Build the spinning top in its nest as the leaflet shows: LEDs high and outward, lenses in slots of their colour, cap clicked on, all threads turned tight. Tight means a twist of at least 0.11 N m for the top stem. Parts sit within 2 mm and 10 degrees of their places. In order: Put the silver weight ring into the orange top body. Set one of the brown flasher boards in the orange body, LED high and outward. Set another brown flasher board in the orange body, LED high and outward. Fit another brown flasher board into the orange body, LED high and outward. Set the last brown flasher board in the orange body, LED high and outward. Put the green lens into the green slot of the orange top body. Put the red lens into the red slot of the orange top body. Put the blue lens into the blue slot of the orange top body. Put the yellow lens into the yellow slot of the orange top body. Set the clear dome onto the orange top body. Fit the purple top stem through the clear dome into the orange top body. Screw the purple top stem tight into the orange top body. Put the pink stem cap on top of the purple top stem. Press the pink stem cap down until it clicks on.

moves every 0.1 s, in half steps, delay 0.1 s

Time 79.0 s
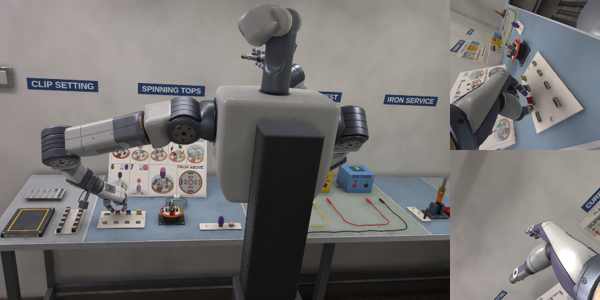C521 R526539622408488538539492592096t515488623i521606624m504606625r487607622l472604602e603618573 L411689575498589546401506484012t515472625i515433625m506457574r490460566l479461559e398595492

hold
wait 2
Lt500494500i500505500
hold
Lt500494500i500505500
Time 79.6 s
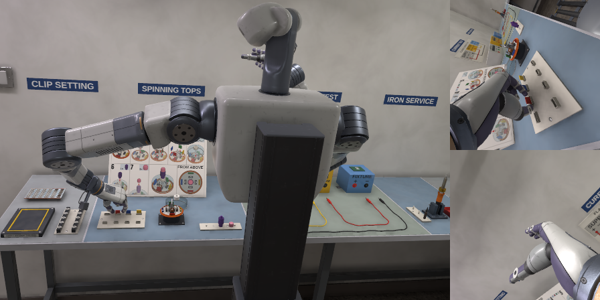C521 R526539622408488538539492592096t515488623i521606624m504606625r487607622l472604602e603618573 L411690575498589546401506484008t515469625i515436626m506457574r490460566l479461559e398596491

Lt500499500i500504500
Lt501497499i501503499m500499499r500500499
Ll500500499
Lm500500498r500499498l500500498
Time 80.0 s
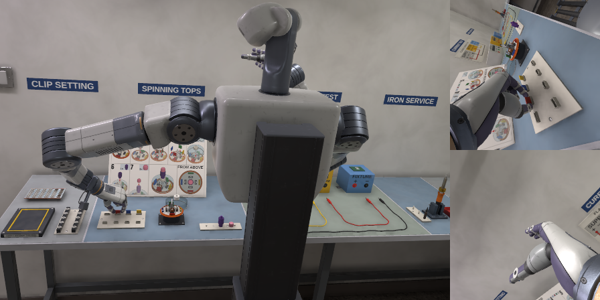C521 R526539622408488538539492592096t515488623i521606624m504606625r487607622l472604602e603618573 L411690575498589546401506484006t515468625i515438626m506457574r490460566l479461559e398596491

Lt500497499
hold
hold
L500488500
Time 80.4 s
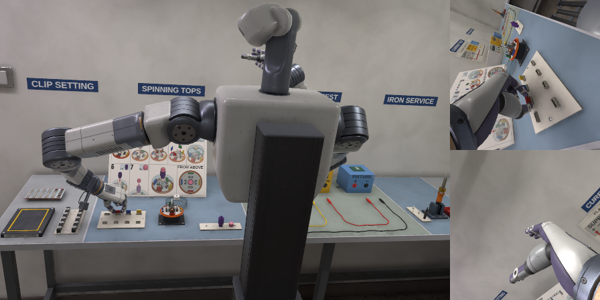C521 R526539622408488538539492592096t515488623i521606624m504606625r487607622l472604602e603618573 L411690575498589546401506484006t515468625i516438625m506457572r490459564l479461558e398596491

L504474498
L518456497
L541448493
L574448488501498498500
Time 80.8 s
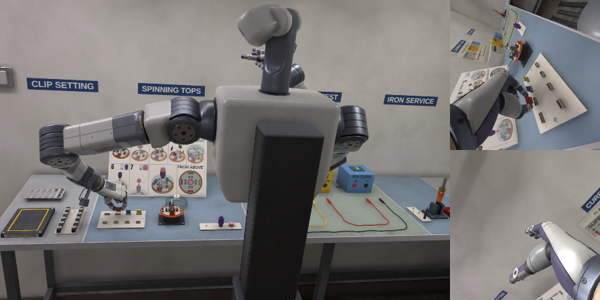C521 R526539622408488538539492592096t515488623i521606624m504606625r487607622l472604602e603618573 L413685575498589546401506484006t515468625i516438625m506457572r490459564l479461558e397592490

L602454483
L621462481498498499500
L623472481498498499500
L621482481
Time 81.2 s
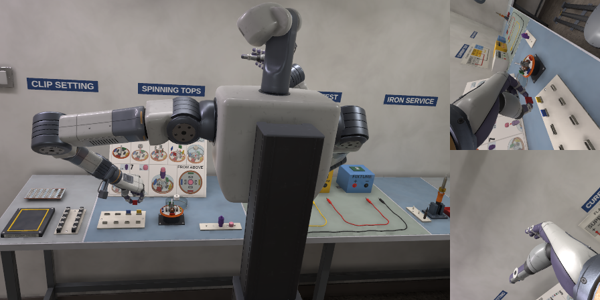C521 R526539622408488538539492592096t515488623i521606624m504606625r487607622l472604602e603618573 L431676572497589546402506483006t515468625i516438625m506457572r490459564l479461558e395584486

L615490481501496498500
L600500484e501512523
L584506489e503520527
L565512493
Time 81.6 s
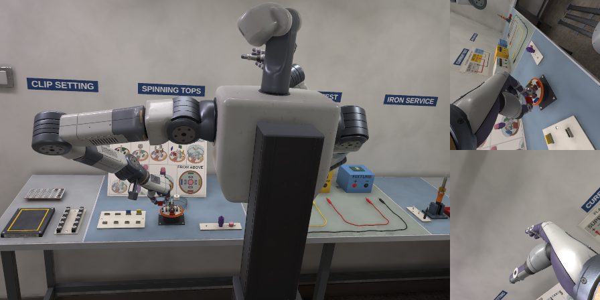C521 R526539622408488538539492592096t515488623i521606624m504606625r487607622l472604602e603618573 L455673568497589546402507481006t515468625i516438625m506457572r490459564l479461558e395585488

L543522493
L521524494
L505516497
hold
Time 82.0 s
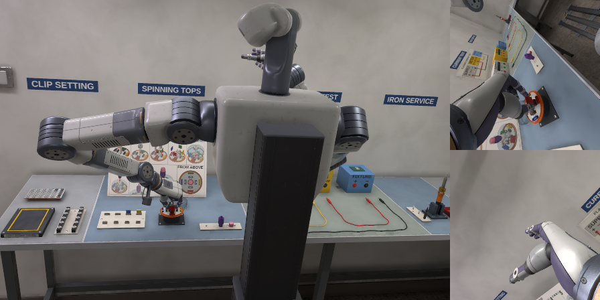C521 R526539622408488538539492592096t515488623i521606624m504606625r487607622l472604602e603618573 L465677567497589546402507481006t515468625i516438625m506457572r490459564l479461558e396590492

L499502502
hold
hold
L500500500500498500500
